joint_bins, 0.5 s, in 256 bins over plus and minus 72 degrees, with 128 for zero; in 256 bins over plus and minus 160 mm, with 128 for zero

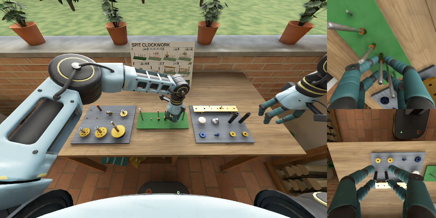R joints 28 103 -19 119 -75 93 114, 358 -408 207, 0 0 -100, 0 100 0, 29, tips 19 -22 131, 19 22 131, -19 22 131, -19 -22 131. L joints 101 -2 -117 76 -71 67 37, 458 -59 53, 0 0 -100, 82 -57 0, 9, tips 19 12 132, 19 -13 132, -19 -8 131, -19 6 131. Torso joints 679. Base. Head 0 52. Camera 128 -2 552, 61 0 -79, 0 -100 0

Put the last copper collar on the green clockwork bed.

128 128 128 128 128 128 128 66 128 128 128 128 128 128 128 128 128 128 128 128 128 128 128 128 128 128 128 53 128 134 127 128 123 127 128 120 128 128 137 128 128 128 128 128 128 128
